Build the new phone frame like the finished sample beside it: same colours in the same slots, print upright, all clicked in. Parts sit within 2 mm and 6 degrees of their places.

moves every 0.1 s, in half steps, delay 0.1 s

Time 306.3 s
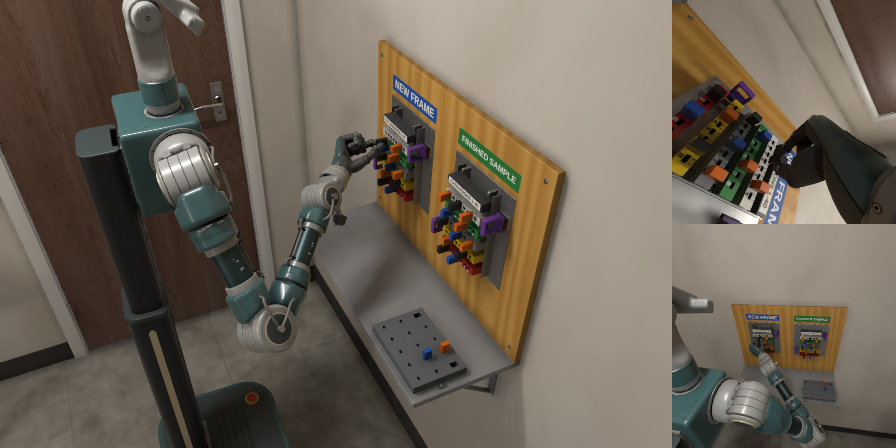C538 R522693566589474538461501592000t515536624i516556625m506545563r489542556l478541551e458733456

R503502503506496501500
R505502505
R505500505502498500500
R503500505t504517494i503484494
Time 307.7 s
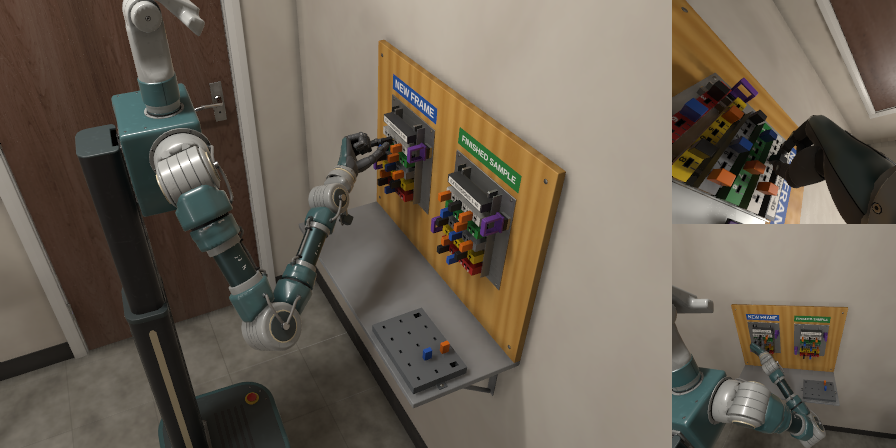C538 R525693568588473539459497591000t516536624i517557626m506545563r489542556l478541551e461732457

hold
R496500501
hold
hold
R500498502
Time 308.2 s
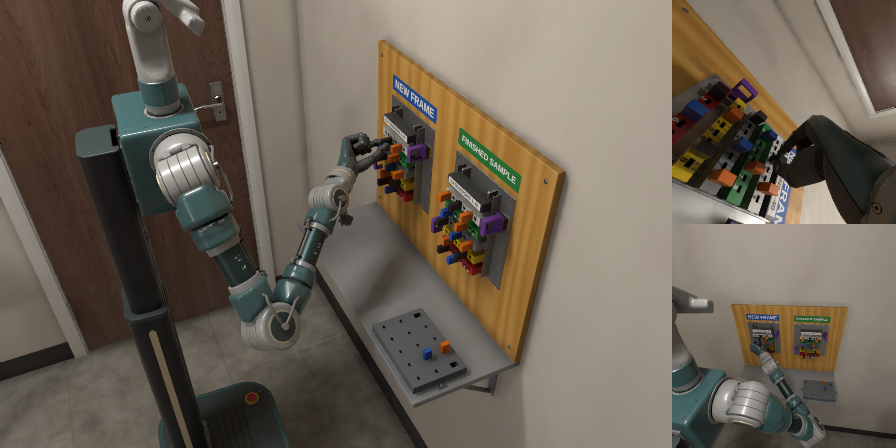C538 R525693568588473539459497591000t516536624i517557626m506545563r489542556l478541551e460733457

R505498505
R508498506
R508498508
R510498508
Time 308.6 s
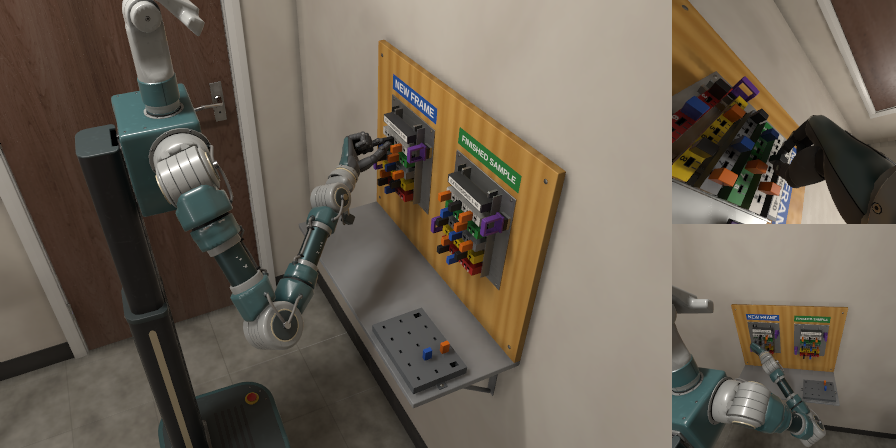C538 R526693568588473539459497591000t516536624i517557626m506545563r489542556l478541551e462732457

R512498507
R512498507
hold
R505500505
R499500502
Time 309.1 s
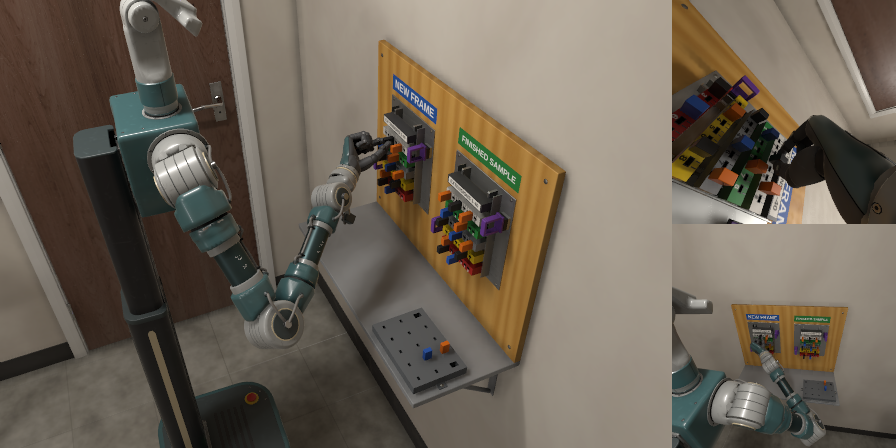C538 R526693568588473539459497591000t516536624i517557626m506545563r489542556l478541551e463732458

R496500501
R494500499
R494500499
hold
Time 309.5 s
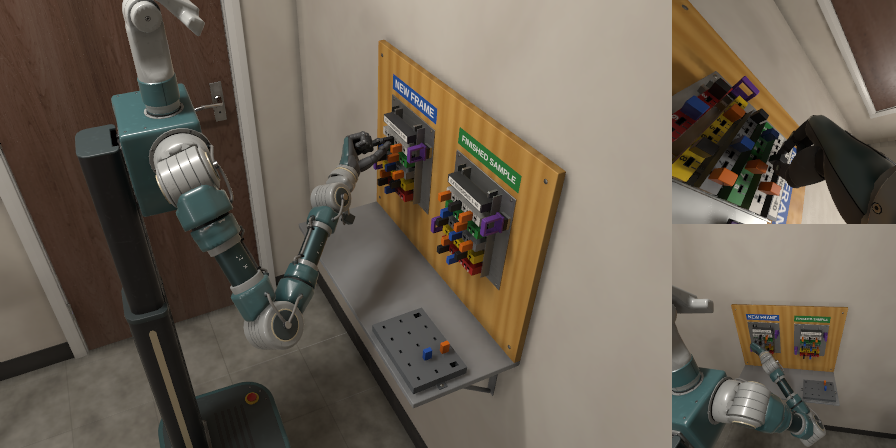C538 R526693568588473539459497591000t516536624i517557626m506545563r489542556l478541551e462732457

R494500501
hold
Rt502512496i501487495
Rt501504499i501496499
Rt500499500i500501500
Rt500499500
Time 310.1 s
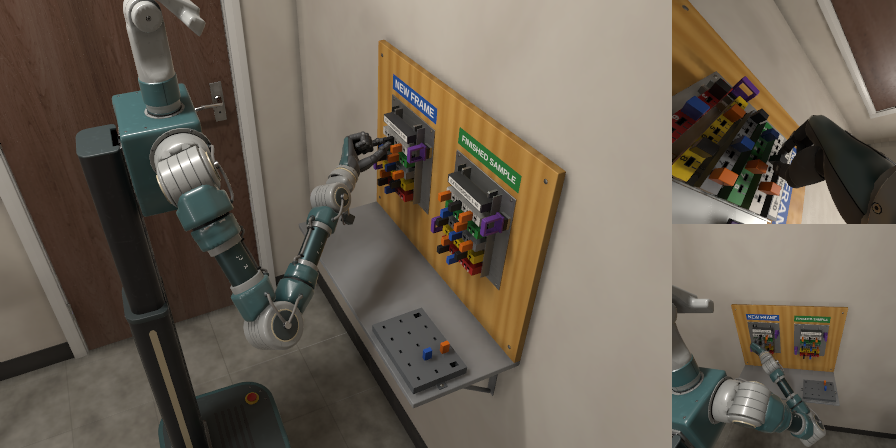C538 R526693568588474539459497591000t516535624i516557626m506545563r489542556l478541551e461732457

Rt500499500i500502500
Rt500499500i500502500
Rt500495500i499506500m500500502r500499501l500499501
Rr501497503l500499504
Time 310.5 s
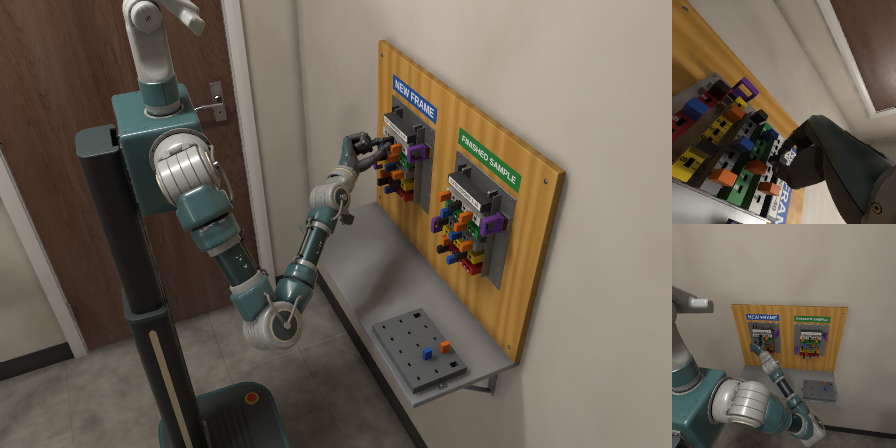C538 R525693568588474539459497591004t516533624i516559626m506545563r489542556l478541551e461732457

Rt500497500m500499507r500498506l500499503
Rm500499504r500499505l501498504
Rm500499507r500500503l501498503
Rm500500505r500500502l501499503
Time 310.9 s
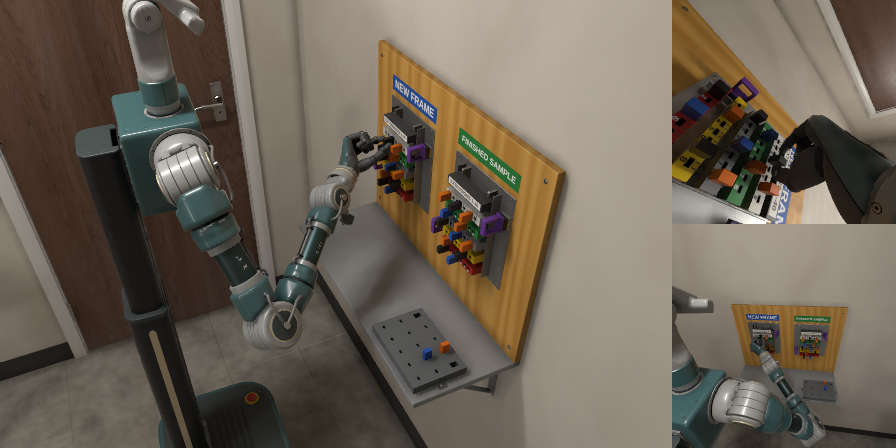C538 R525693568588474539459497591010t515529624i515565626m506544569r490540562l478539556e461732457

Rm500500505r500500502
R485498497r500500502l501500502
R473500490498500500500r500500502
R471504482494498508500r500500502
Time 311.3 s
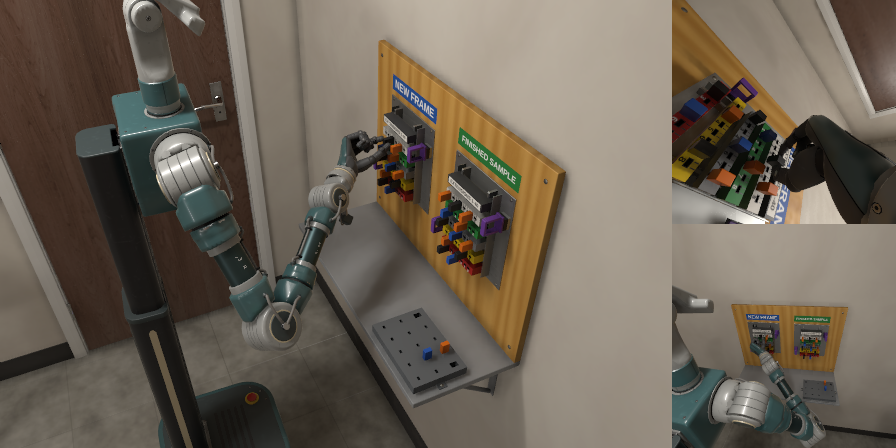C538 R524693567588474539459497591010t516529624i515565626m506543574r490540564l479539558e461732457

R476508479487498515500
R487514472483500523500
R496518466480500527500
R504522456478500530500
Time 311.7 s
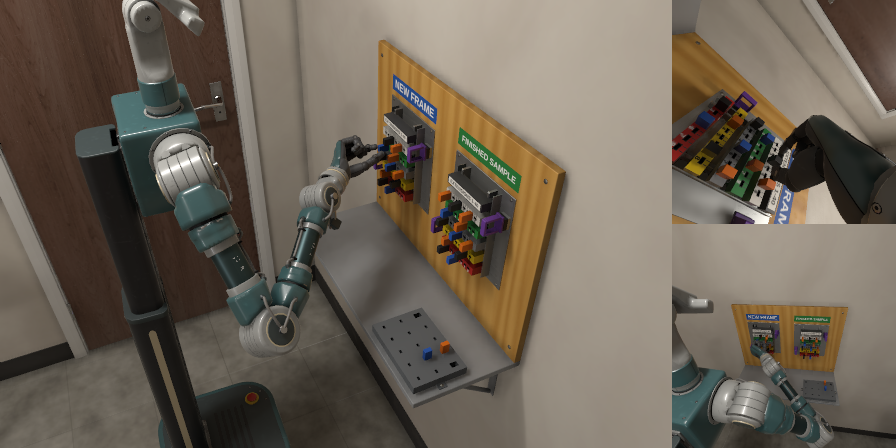C538 R520696562590489541459501591010t516529624i515565626m506543574r490540566l479538559e461728450

R510528448477500532500e527422432
R517534441479500532500e520412429
R522538435479500532500e515400426
R528542428479500532500
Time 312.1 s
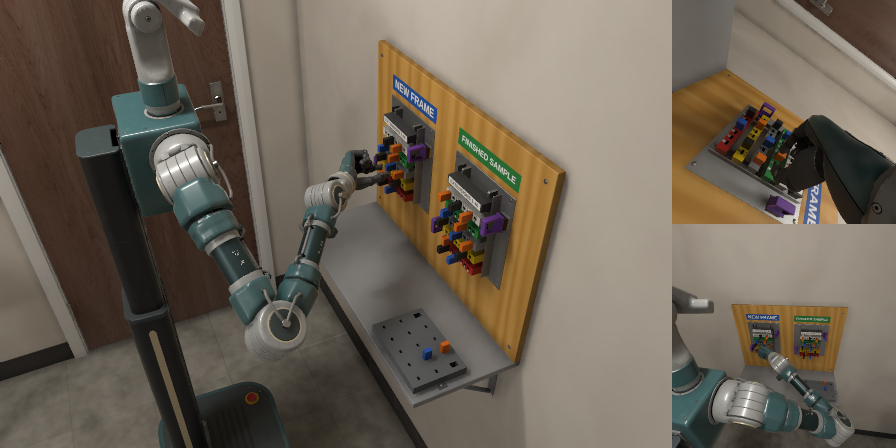C538 R524704550590517541457506590010t516529624i515565626m506543574r490540566l479538559e466713436

R533544422479502532500
R536546417480504529500
R535546415482504529500
R535546415484504528500
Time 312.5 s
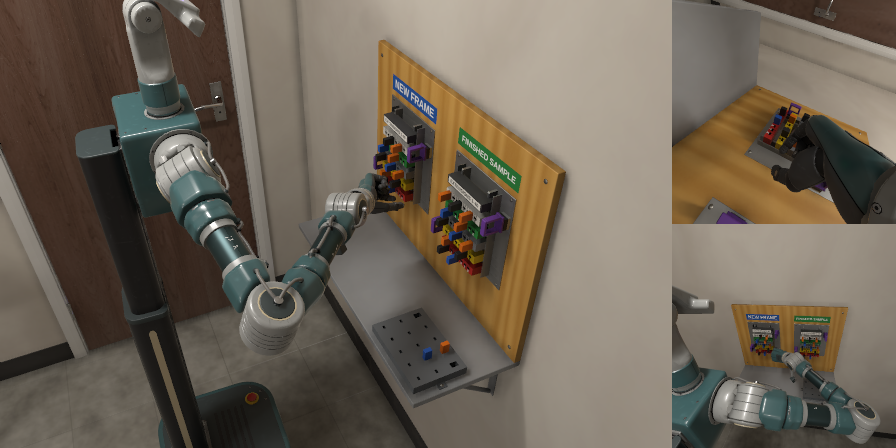C538 R531715533584542535457510590010t516529624i515565626m506543574r490540566l479538559e467689423

R535546415486504528500
R535544415486502528500
R533544414486502528500
R533544414488504528500
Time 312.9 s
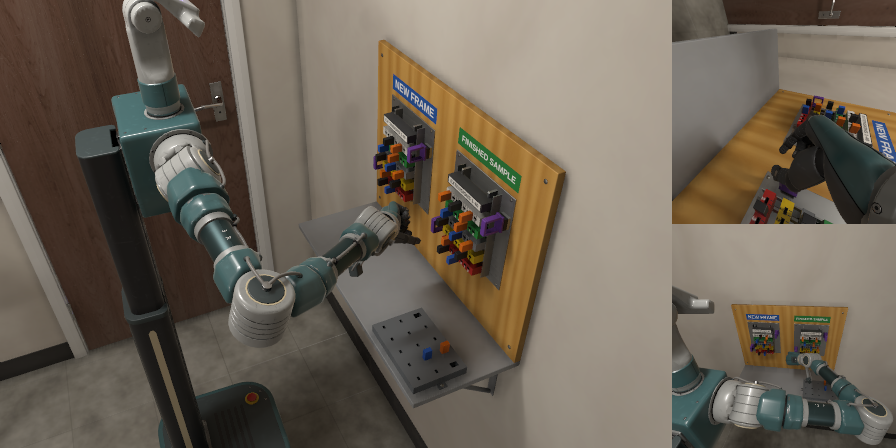C538 R539725513574561528457510590010t516529624i515565626m506543574r490540566l479538559e465678418

R533544414488504528500
R531544414488504528500
R529544413489504529500
R528546411491506531500
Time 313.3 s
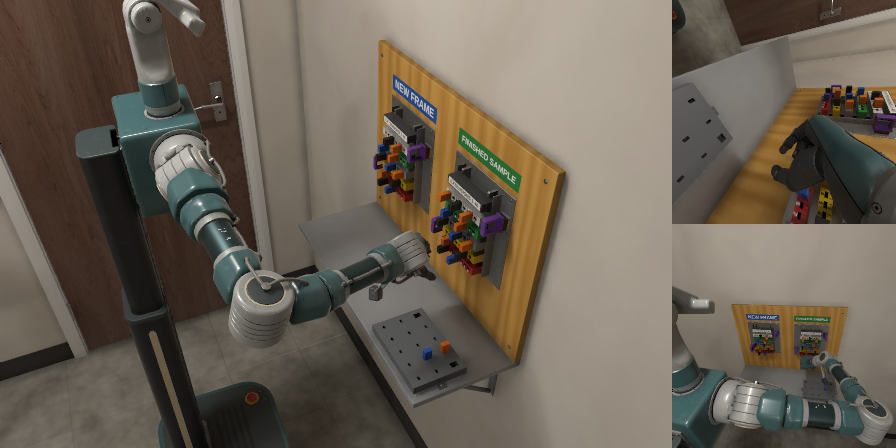C538 R547737492558579520458509590010t516529624i515565626m506543574r490540566l479538559e465679419

R529546413491506531500
R523548416491506533500
R519548424491506533500
R513540441492504529500
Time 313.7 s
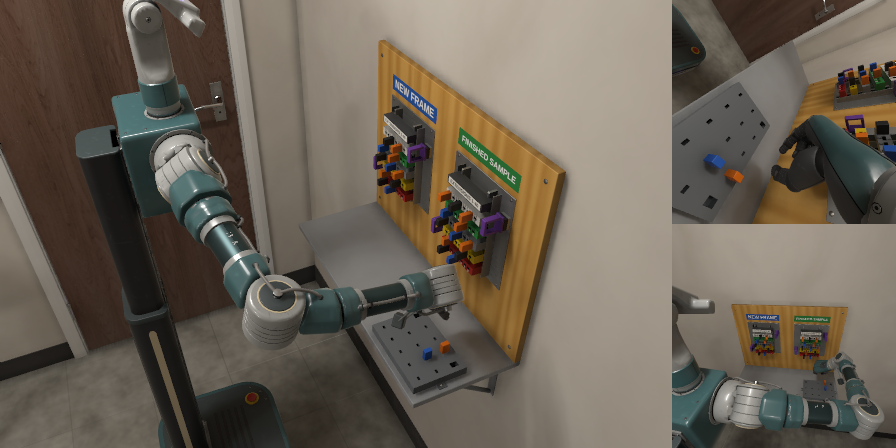C538 R551746475541590514459504591010t516529624i515565626m506543574r490540566l479538559e468685422

R505530462495502524500
R501520479496502517500
R499512488496502511500
R497508495
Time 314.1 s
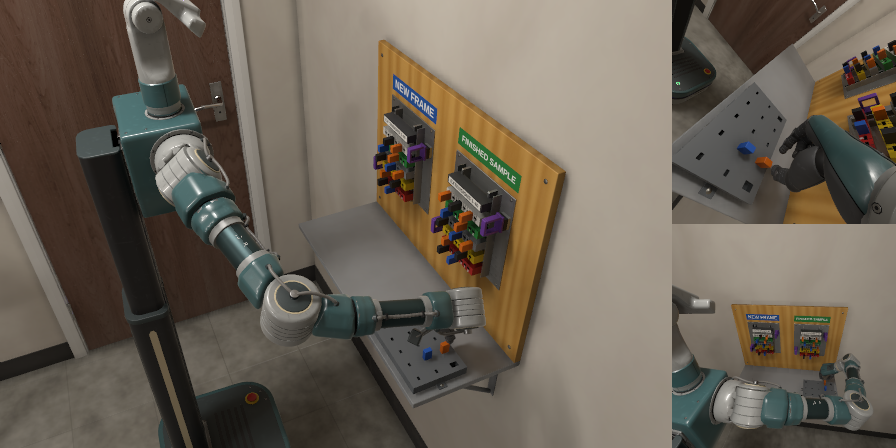C538 R553753467526596511461500592010t516529624i515565626m506543574r490540566l479538559e474690428

R497506497
hold
hold
hold
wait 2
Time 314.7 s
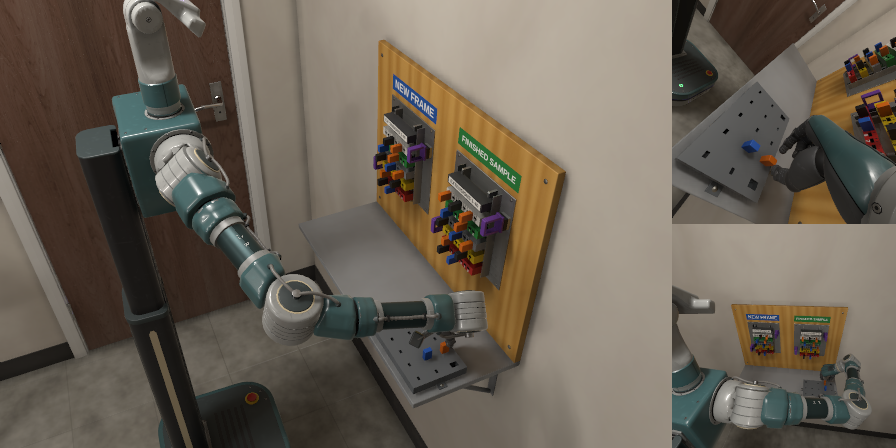C538 R553754466525596511461500592010t516529624i515565626m506543574r490540566l479538559e475691429

R496498501
hold
R497506503
R497514503500502502500
R497520503
R499520502500500500500
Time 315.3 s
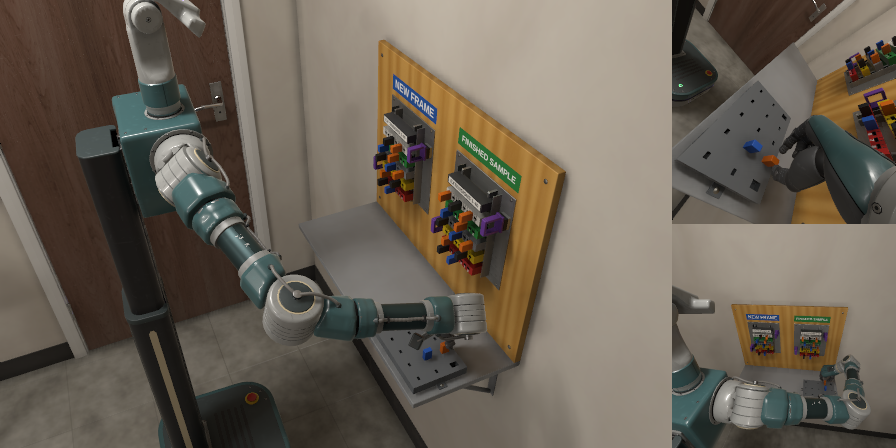C538 R553757467524597511462499592010t516529624i515565626m506543574r490540566l479538559e476692430

R498520500
R496516501
R496508501
hold
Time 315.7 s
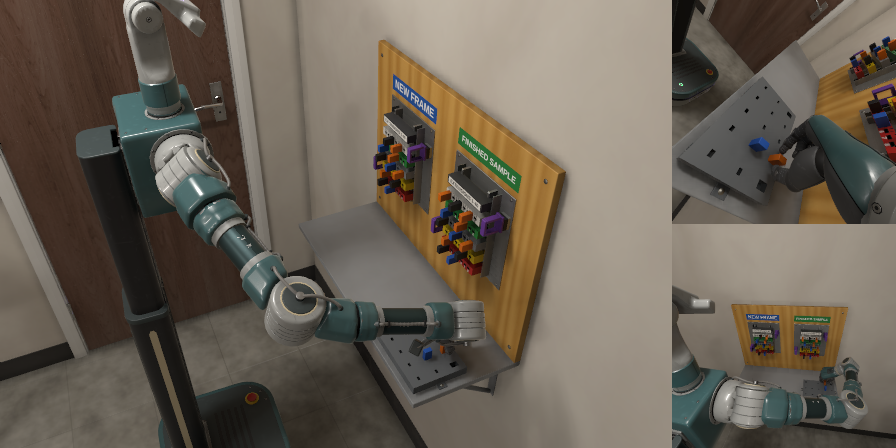C538 R553760467524596511461499592010t516529624i515565626m506543574r490540566l479538559e476694431

hold
R497498503t499503500i500496500
Rt499505500i500494500
Ri501493500
R496498501t500505500i501493500
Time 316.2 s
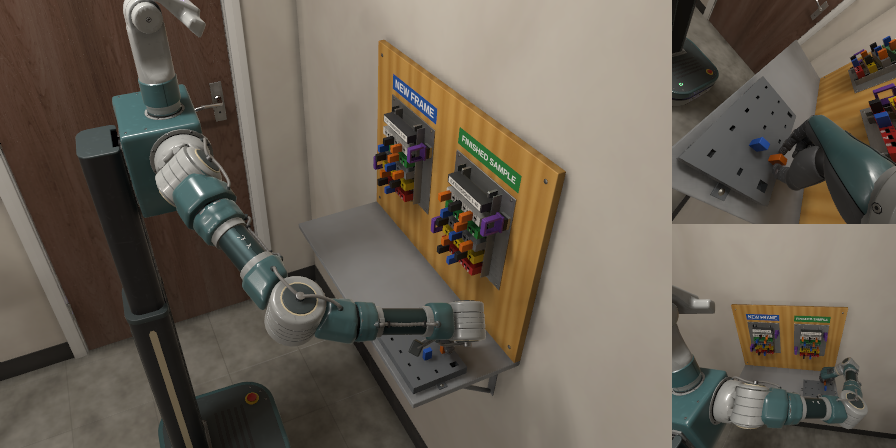C538 R553761467524596511461499592004t515532624i515560626m506543574r490540566l479538559e476694431

Rt500504500i501493500
Rt500501500i500497499
Rt501507497i501491496m500500499r500501499l500501500
Rt502514495i503485493m500500497r500500497l500501498
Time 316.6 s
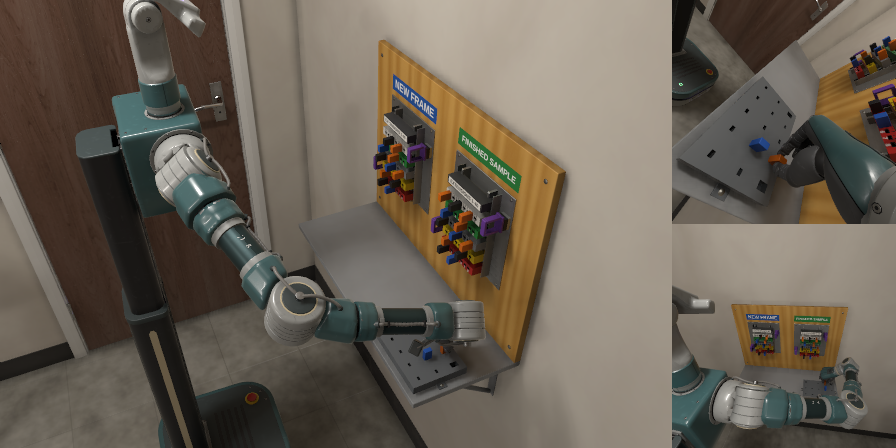C538 R553760467524596511461499592001t514533625i516556627m506543574r490540566l479539559e476694431

Rt502519493i503483492
Ri503484493m500500497r500500497l501500497
Ri503483493m500500497r500500497
Rm500500497l501500498
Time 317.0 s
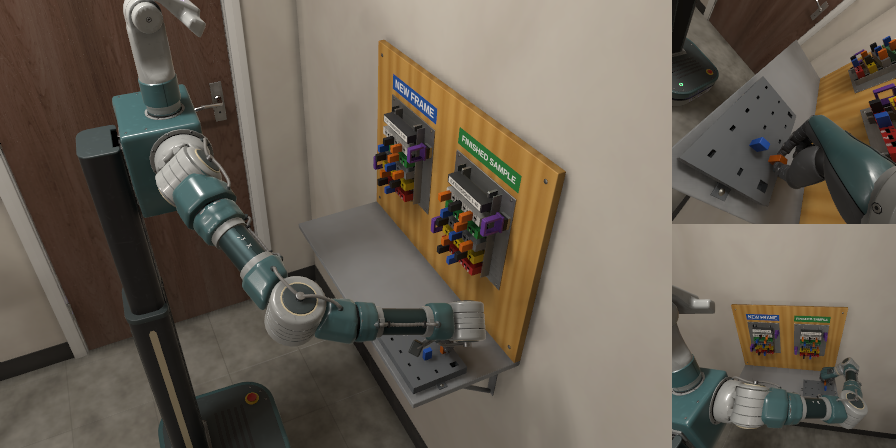C538 R553761467524596511461499592000t514535624i516555626m506544571r490540562l479539556e476694431

Rm500500497r500500497l500500498
hold
Rt503517494m500500497r500501497l500500498
hold
R498496500m500500497r500501498l500501498
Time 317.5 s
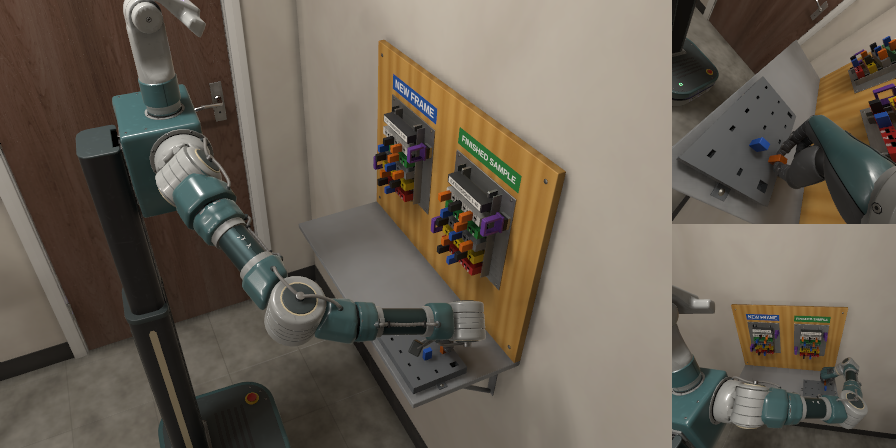C538 R553761467524596511461499592000t514535624i517555626m506544566r490540558l479539553e476694431

hold
hold
Rm500501498r500501499l500501499
hold
R496492501
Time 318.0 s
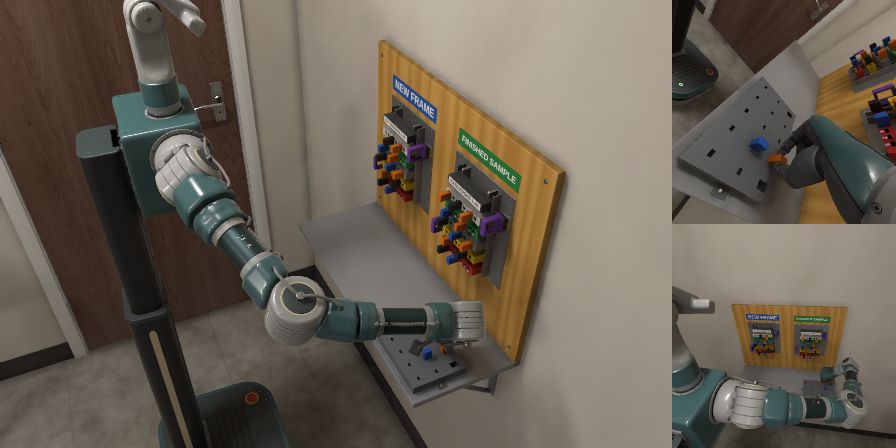C538 R553760467524596511461499592000t515535624i517555626m506544563r490541557l478541551e476694431

R496480501t504517494r499501499
R494468508
R488460519
R480456536501498496500e490478482
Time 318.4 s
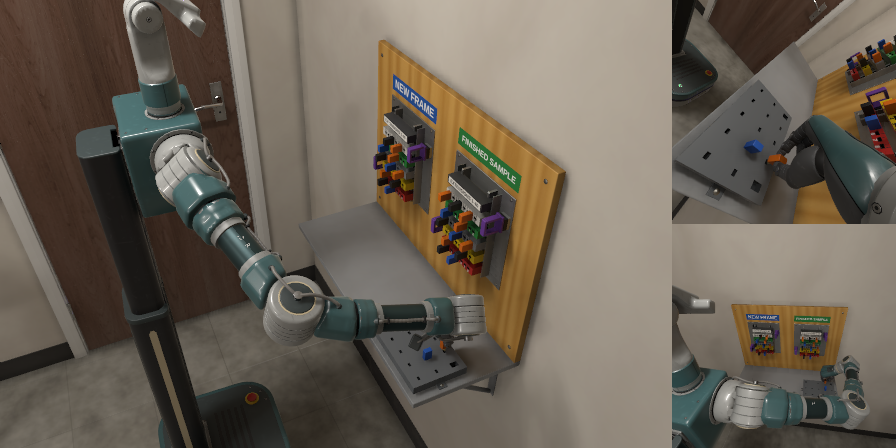C538 R552756467524596511461499592000t515535624i517555626m506545562r490542556l478541551e475692430

R475454551502492491500e487474480
R473456560505486485500
R472460562507480476500
R470460563510478473500
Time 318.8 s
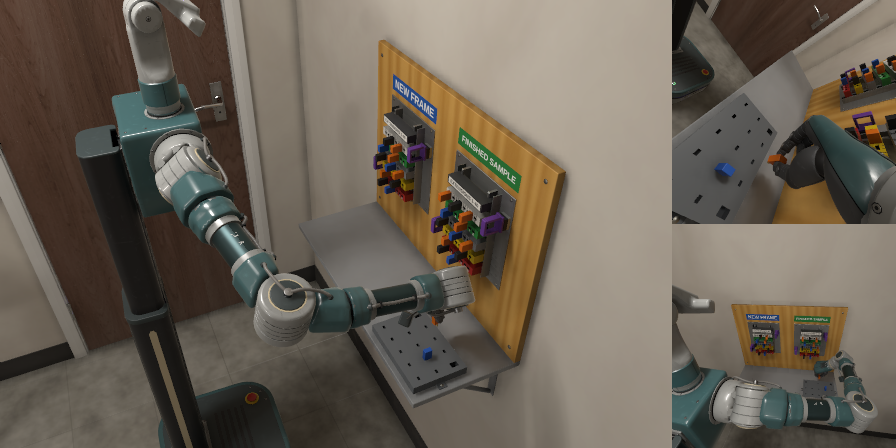C538 R548747478531594514455501589000t515535624i517555626m506545562r490542556l478541551e472687426

R469458567512476472500
R466456574514478472500
R464454581514480472500
R460450584516482472500
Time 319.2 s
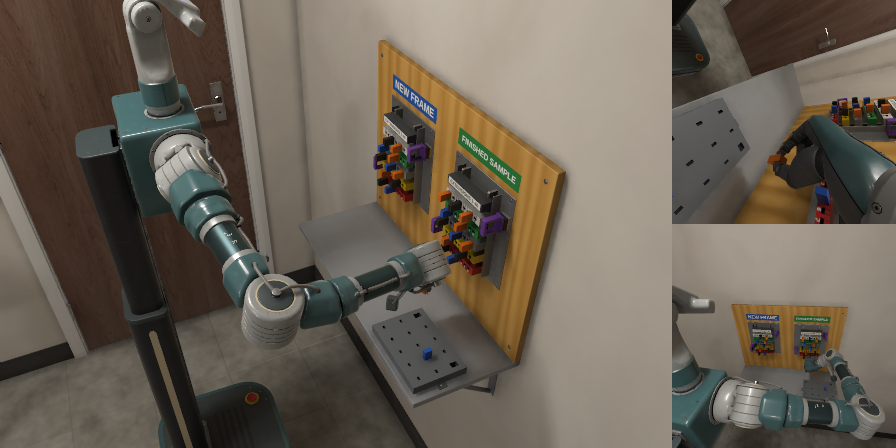C538 R542737493547584528442505581000t516535624i517555626m506545562r490542556l478541551e468684422

R459448586516482473500
R459450586519484475500
R459450586519488477500e497494497
R459448586519490477500
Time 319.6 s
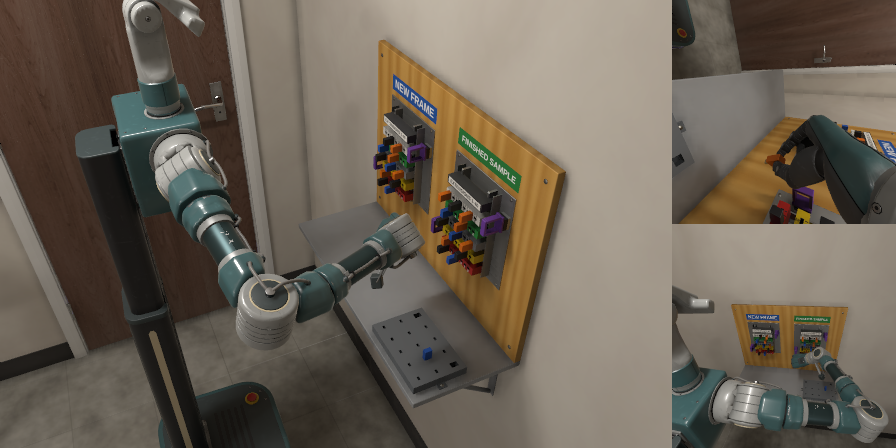C538 R533725514558567545433508574000t516535624i517555626m506545562r490542556l478541551e466682420

R459448586519490477500
R457448586522492478500
R457448586522496478500
R457448586522498478500
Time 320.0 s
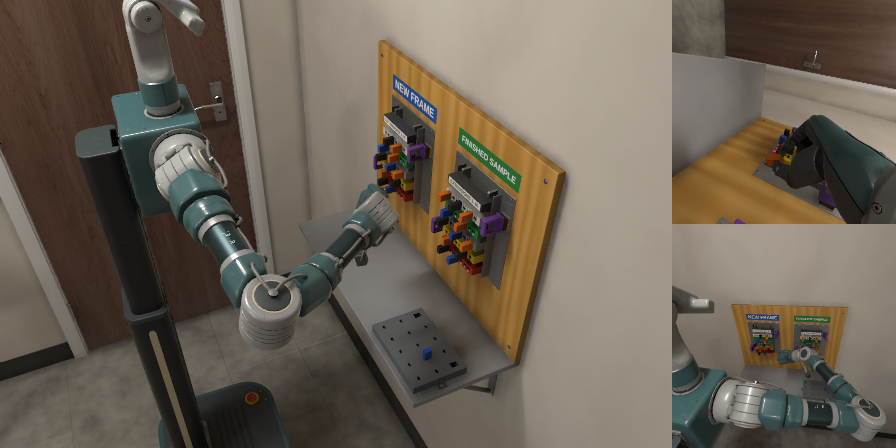C538 R526715530564552556431509572000t516535624i517555626m506545562r490542556l478541551e467684421

R457448588524500478500
R459450588525502476500
R461450587525504476500
R461454585525506476500e520570549
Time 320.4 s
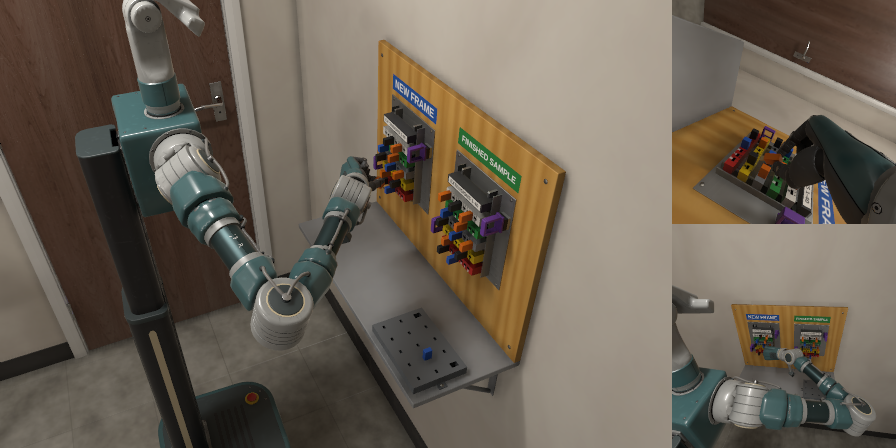C538 R518703549572530562433508574000t516535624i517555626m506545562r490542556l478541551e471690426

R466458580526510473500e505602565
R474464572526514473500e486624579
R484472561525516476500e468626590
R494482553523520476500e454616593
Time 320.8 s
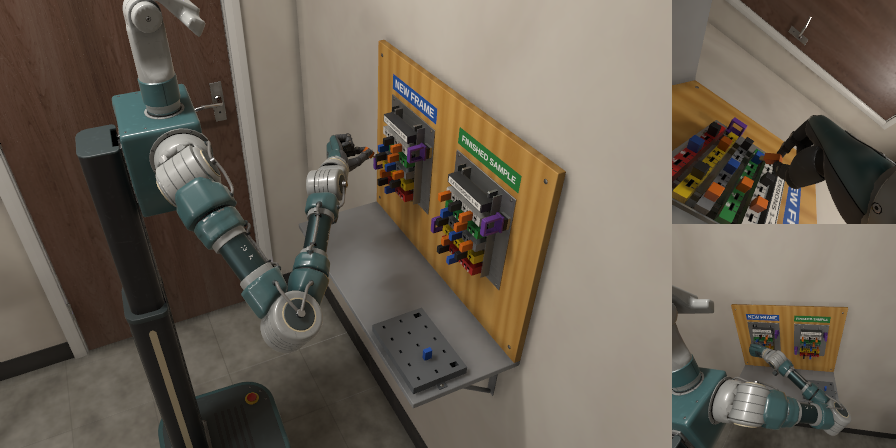C538 R513694565580505560440505580000t516535624i517555626m506545562r490542556l478541551e473711440

R503490547521522475500e446600591
R509498537517522477500e441580580
R513504528514518482500e445560564
R510506518511514485500e456542548
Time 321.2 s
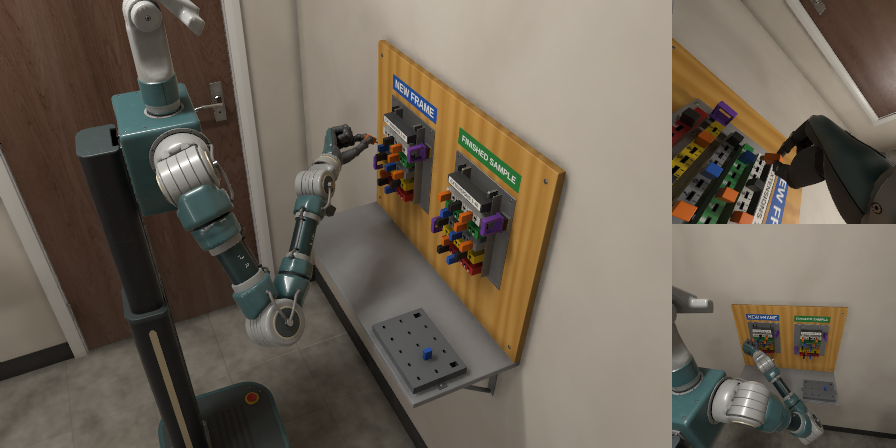C538 R515692573587484546453501588000t516535624i517555626m506545562r490542556l478541551e462733460

R509506512508512490500e467528535
R506506509504508493500e478516522
R503504505503504495500
R501502504501502498500
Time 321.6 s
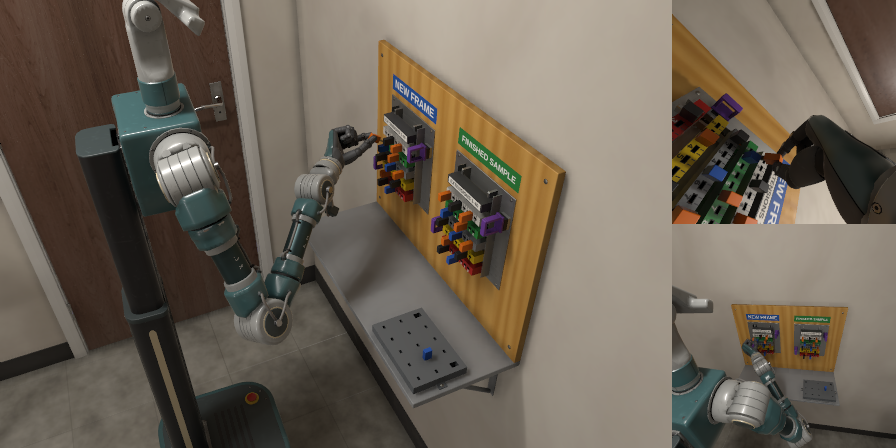C538 R517693575589476539460500592000t516535624i517555626m506545562r490542556l478541551e455740468

hold
hold
hold
R496498501
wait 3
R496500501503500495500
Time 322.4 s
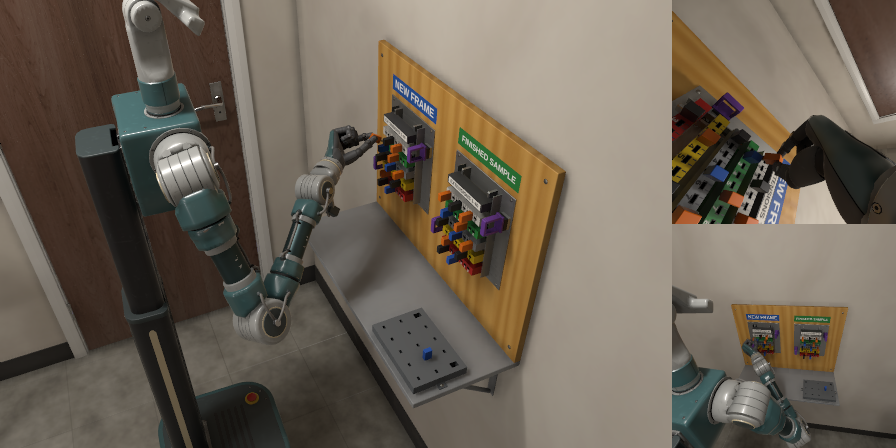C538 R517693575589475538460500592000t516535624i517555626m506545562r490542556l478541551e454740469

R496500501504498491500
R497502503508496484500
R499502502511496477500
R499506502514496472500
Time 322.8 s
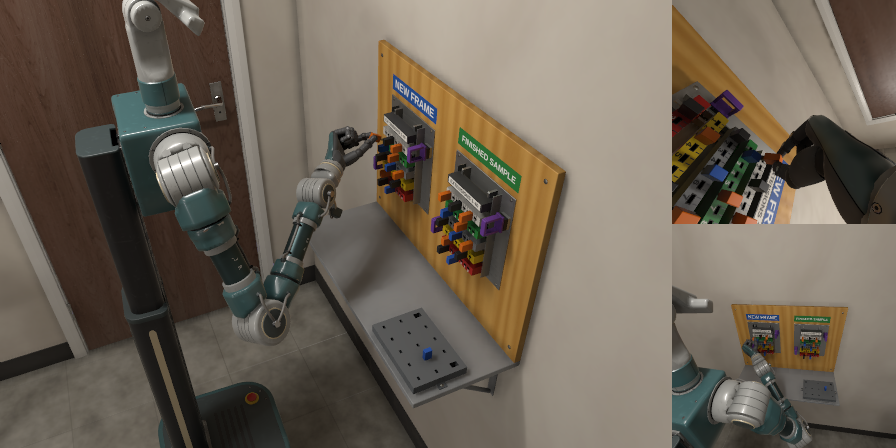C538 R517693575587468538459499591000t516535624i517555626m506545562r490542556l478541551e454740467

R497504503517494469500
R497504503517494469500
R497502503515494470500
R497502503512494474500
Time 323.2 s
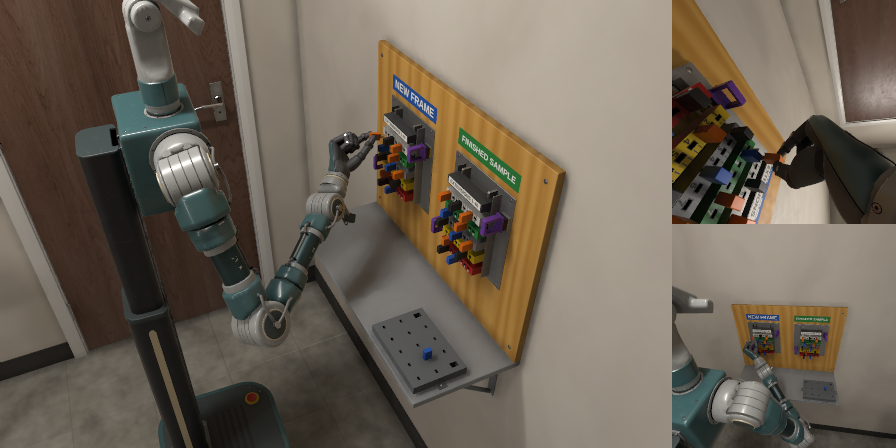C538 R517693575576446536456498590000t516535624i517555626m506545562r490542556l478541551e454739465

R498502500509496479500
R498500500507496486500
R497500503506498490500
hold
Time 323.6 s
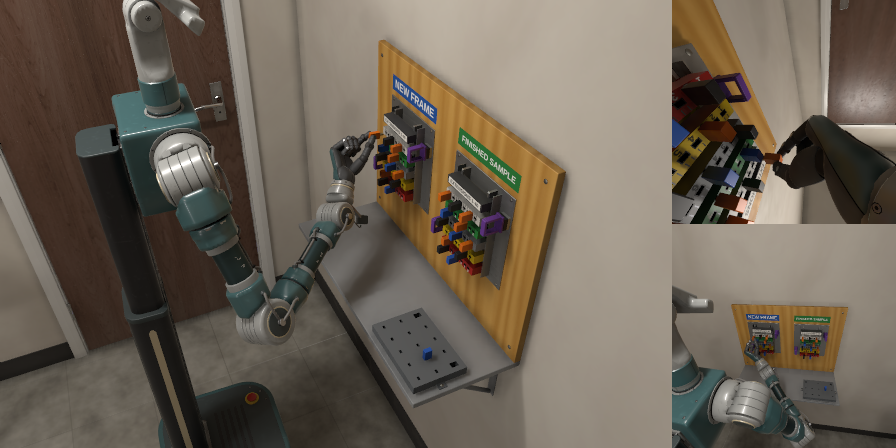C538 R517693575565432534452498588000t516535624i517555626m506545562r490542556l478541551e457738466

R497498503501500498500
R498498500501500498500
hold
hold
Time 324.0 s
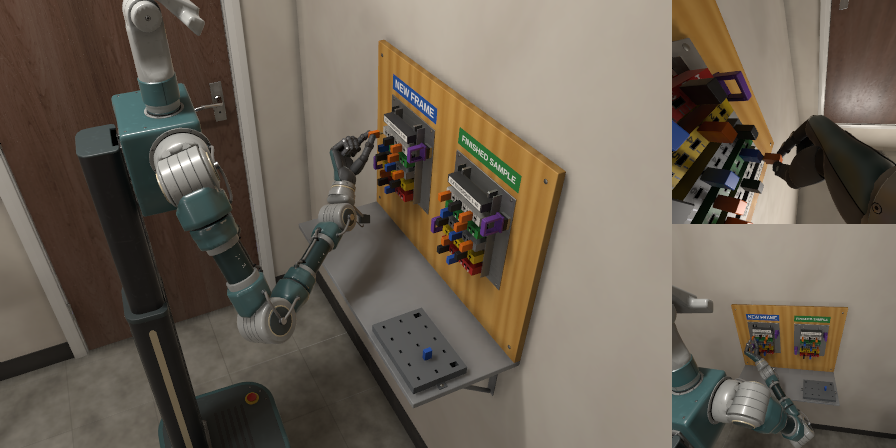C538 R517693575563430533452497588000t516535624i517555626m506545562r490542556l478541551e457738467

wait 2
R503500503
R510500506500498498500
R510500508
R508500506
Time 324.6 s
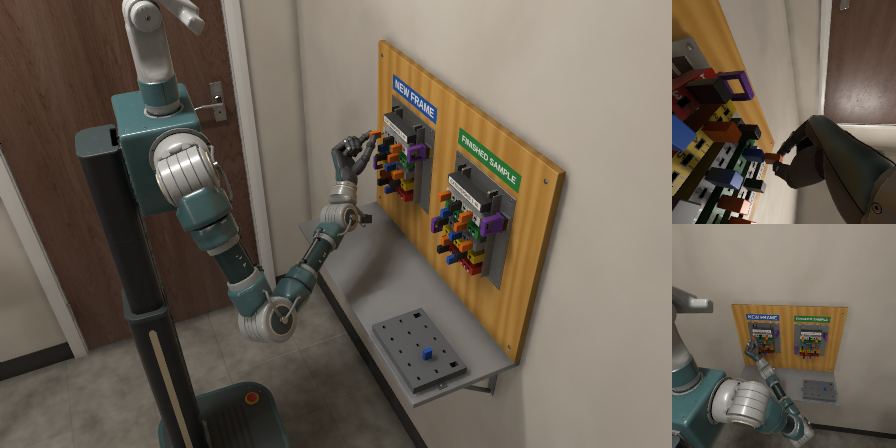C538 R518693576563430533451498587000t516535624i517555626m506545562r490542556l478541551e458738467

R505500505
R505498505
R505500505
hold
